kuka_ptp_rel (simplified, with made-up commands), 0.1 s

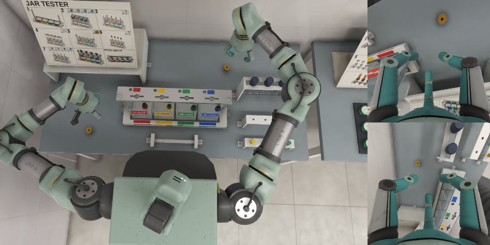R joints 103 31 -100 72 -124 114 23, 611 -260 320, 5 -14 -99, -93 37 -10, 49, tips 0 -32 146, 28 16 146, -29 16 146. L joints 61 67 -68 119 -138 110 116, 401 349 168, 0 -1 -100, -20 98 -1, 49, tips 0 32 146, 28 -16 146, -28 -16 146. Torso joints 418. Base. Camera 80 -44 1283, 24 0 -97, 3 -100 0

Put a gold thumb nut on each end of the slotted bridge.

R: PTP_REL {A1 -1.70, A2 -0.04, A3 -0.65, A4 0.14, A5 0.27, A6 -4.35, A7 -9.11}
R: GRIP(41.3)
R: SET_thumb({thumb_x 0.0, thumb_y 4.1, thumb_z -1.1})
R: SET_index({index_x -3.6, index_y -2.5, index_z -1.2})
R: SET_middle({middle_x 4.6, middle_y -2.5, middle_z -1.2})
L: PTP_REL {A1 -4.36, A2 1.92, A3 0.23, A4 -0.64, A5 0.25, A6 -5.11, A7 1.88}
L: GRIP(35.8)
L: SET_thumb({thumb_x 0.0, thumb_y 6.3, thumb_z 1.9})
L: SET_index({index_x 8.3, index_y -5.6, index_z 2.9})
L: SET_middle({middle_x -8.3, middle_y -4.6, middle_z 2.9})
